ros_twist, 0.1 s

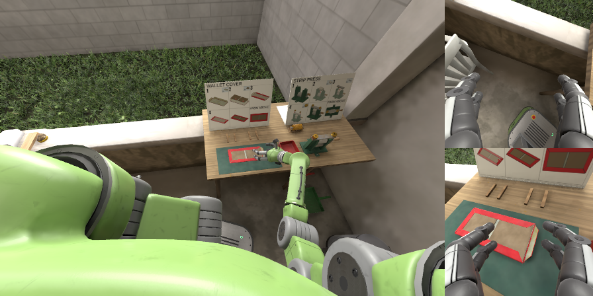R 585 -101 55, 50 57 -66, 68 -73 -11, 81, tips 18 -49 147, 18 48 147, -18 49 147, -18 -48 147. L 166 457 198, 50 33 -80, 64 -76 8, 126, tips 18 74 147, 18 -74 147, -18 -74 147, -18 74 147. Base. Camera 98 16 810, 51 13 -85, 24 -97 0

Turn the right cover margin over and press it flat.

right_twist: {linear: {x: 0.000, y: 0.000, z: 0.000}, angular: {x: 0.00, y: 0.00, z: 0.00}}
right_gripper: {position: 0.081}
right_thumb: {thumb_x: 0.000, thumb_y: 0.000, thumb_z: 0.000}
right_index: {index_x: 0.000, index_y: 0.000, index_z: 0.000}
right_middle: {middle_x: 0.000, middle_y: 0.000, middle_z: 0.000}
right_ring: {ring_x: 0.000, ring_y: 0.000, ring_z: 0.000}
left_twist: {linear: {x: 0.000, y: 0.000, z: 0.000}, angular: {x: 0.00, y: 0.00, z: 0.00}}
left_gripper: {position: 0.126}
left_thumb: {thumb_x: 0.000, thumb_y: 0.000, thumb_z: 0.000}
left_index: {index_x: 0.000, index_y: 0.000, index_z: 0.000}
left_middle: {middle_x: 0.000, middle_y: 0.000, middle_z: 0.000}
left_ring: {ring_x: 0.000, ring_y: 0.000, ring_z: 0.000}
cmd_vel: {linear: {x: 0.000, y: 0.000}, angular: {z: 0.00}}
